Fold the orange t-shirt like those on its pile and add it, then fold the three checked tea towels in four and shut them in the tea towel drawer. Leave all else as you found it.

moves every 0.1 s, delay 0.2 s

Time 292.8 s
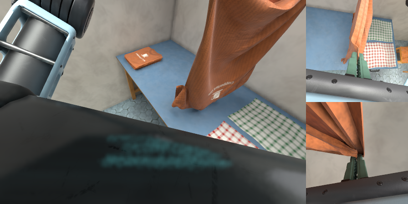C554 R640496374546529584486409539004e625520263 L536496335560579516535493406004e453513323 E514554

R499465503508503501500 L498465503501500496500
R498466505508503501500 L497466504501500497500
R498472504507502501500 L497472504501499497500
R498481503505502501500 L498481503
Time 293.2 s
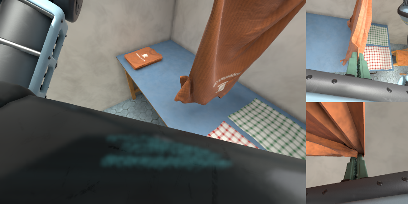C554 R639481376549520585490405528004e620515266 L535481337563576517535491407004e456503318 E514554

R500490502 L499490502
hold
hold
hold
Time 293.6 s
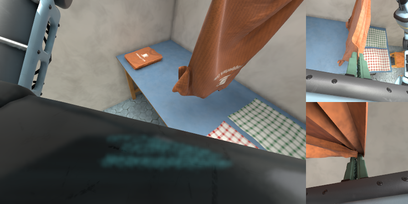C554 R639474377550516585492403523004e616511269 L534474338565574518535491407004e457497314 E514554

hold
hold
hold
hold
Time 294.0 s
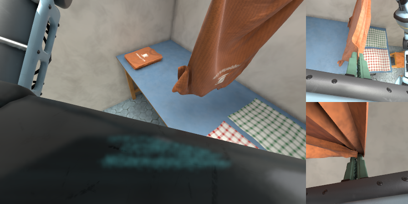C554 R639474377550515585491403523004e616511269 L534474338565574518535492407004e457497314 E514554

hold
hold
hold
hold
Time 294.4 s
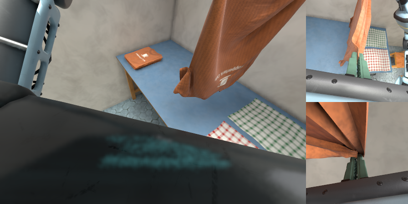C554 R639474377550515585491403523004e616511268 L534474338565574518535492407004e457497314 E514554

B501501500
B504503501
B509507502
B515511503
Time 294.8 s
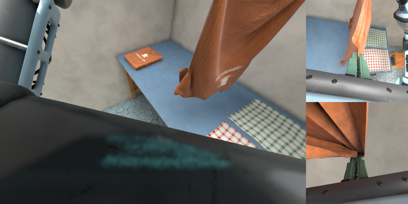C554 R639474377550515585491403523004e616511269 L534474338565574518535492407004e457497314 E514554

B520515504
B525519505
B530522506
B535525507
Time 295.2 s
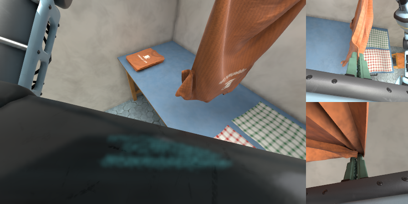C554 R639474377550515585492403523004e617511267 L534474338565574518535492407004e458497313 E514554

B538528507
B542531508
B545534509
B548536510
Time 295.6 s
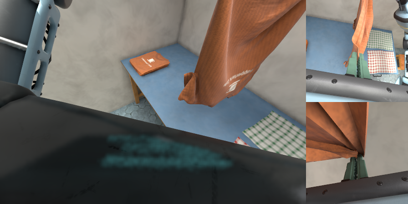C554 R639474377550515585492403523004e617511266 L534474338565574518535492407004e458497312 E514554

R499500501 B550537510
B551538510
B552539510
B552540511
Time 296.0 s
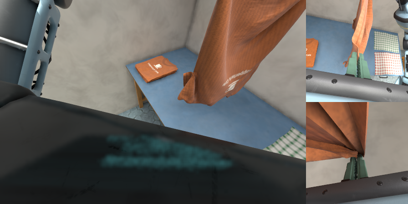C554 R638474377550515585491403523004e618511265 L534474338565574518535492407004e459497311 E514554

B552540511
B552539511
B551537510
B549536510
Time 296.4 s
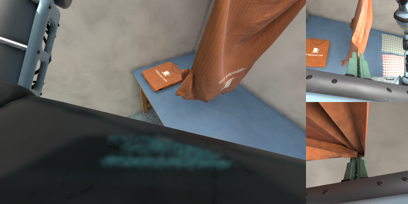C554 R638474377550516585491403523004e618511265 L534474338565574518535492407004e459497311 E514554

B546534509
B543532509
B540530508
B536527507
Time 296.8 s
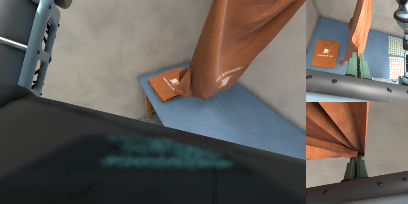C554 R638474377550516585491403523004e617511265 L534474338565574518535491407004e459497311 E514554

B532524506
B528521506
B523517505
B517513503
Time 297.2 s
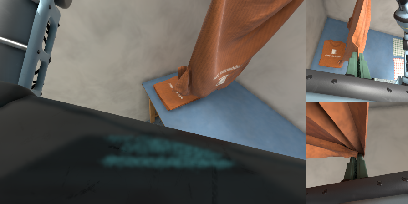C554 R638474377550516585491403523004e617511266 L534474338565574518535491407004e458497312 E514554

B512509502
B507505501
hold
hold
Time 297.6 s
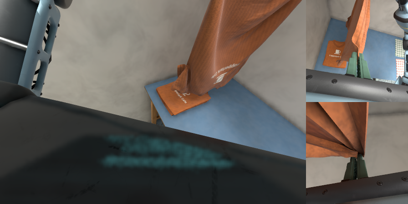C554 R638474377550516585491403523004e617511267 L534474338565574518535491407004e458497313 E514554

hold
hold
hold
hold
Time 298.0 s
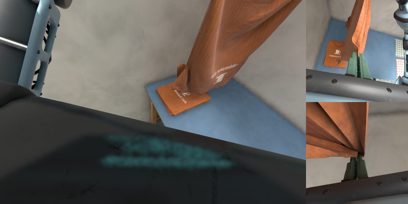C554 R639474377550515585492403523004e616511269 L534474338565574518535492407004e457497314 E514554

hold
hold
L500500499
R500500500 L500500500
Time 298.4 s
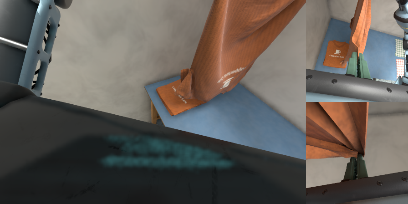C554 R639474377550516585491403523004e616511268 L534474338565574518535491407004e457497314 E514554

E496498
E476488
E445472
E416458
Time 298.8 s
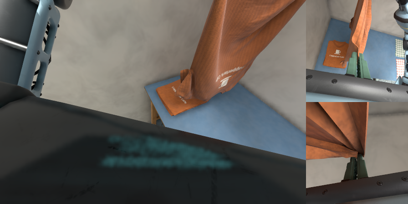C554 R637474378549516586491403523004e616511269 L534474338565574518536491407004e457497314 E514554

E402451
E411456
E440470
hold
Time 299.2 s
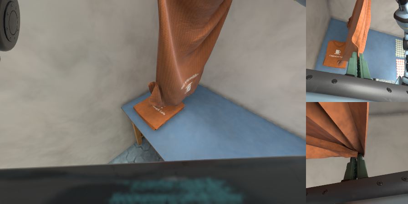C544 R581477413518515597484403518004e597514303 L497478341555574539565492424004e432500293 E495545

hold
hold
hold
hold
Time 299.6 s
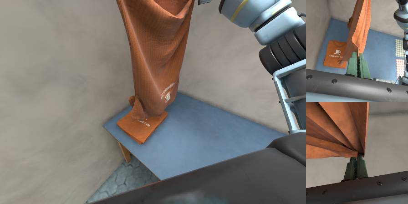C540 R552479422503515599482403516004e585516317 L480479338548574547576492435004e423502281 E486540

hold
hold
hold
hold
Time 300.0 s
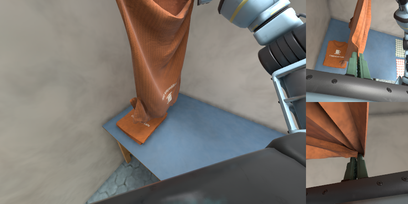C540 R552479422503515599482403516004e585516317 L480479338548574547576492435004e423502281 E486540

hold
hold
hold
hold
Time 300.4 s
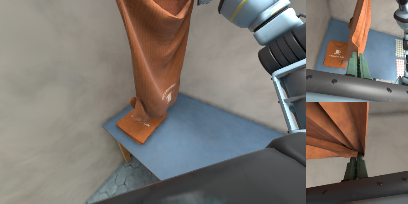C540 R552479422503515599482403516004e585516317 L480479338548574547576492435004e423502281 E486540

hold
hold
hold
hold
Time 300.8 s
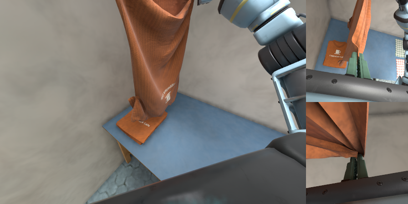C540 R552479422503515599482403516004e585516317 L480479338548574547576492435004e423502281 E486540

hold
hold
hold
hold
hold
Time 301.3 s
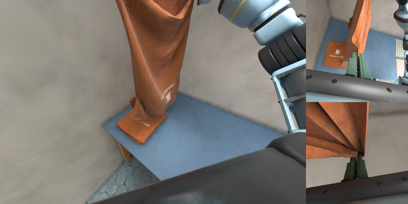C540 R552479422503515599482403516004e585516317 L480479338548574547576492435004e423502281 E486540

hold
hold
B495499491
B486498475
B476497459
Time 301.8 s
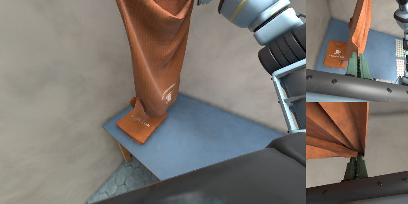C540 R552479422503516599482403516004e585516317 L480479338548574547576491435004e423502280 E486540

B472497453
B475497458
B485498474
hold
